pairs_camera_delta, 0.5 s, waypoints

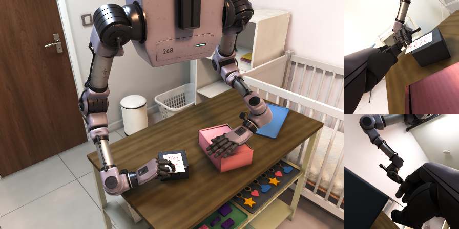R -10 228 1127, 84 28 47, 45 -83 -32, 22, tips 15 27 124, 22 65 125, 5 64 125, -11 40 66, -27 38 59. L 225 166 1180, -26 89 37, 82 0 57, 29, tips 55 -104 74, 30 -143 97, 5 -153 102, -20 -145 98, -44 -122 85. Base. Camera 1656, -3 -85 -52

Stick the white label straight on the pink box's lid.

R: grip=-14 thumb thumb_x=+0 thumb_y=+6 thumb_z=+0 index index_x=+0 index_y=-9 index_z=+0 middle middle_x=+0 middle_y=-8 middle_z=+0 ring ring_x=+0 ring_y=+0 ring_z=+0 little little_x=+0 little_y=+0 little_z=+0 | L: position x=+0 y=+0 z=+0 grip=+1 thumb thumb_x=+0 thumb_y=+0 thumb_z=+0 index index_x=+0 index_y=+0 index_z=+0 ring ring_x=+0 ring_y=+1 ring_z=+0 little little_x=-1 little_y=+0 little_z=+0 | base forward=+0 left=+0 turn_left=+0.0
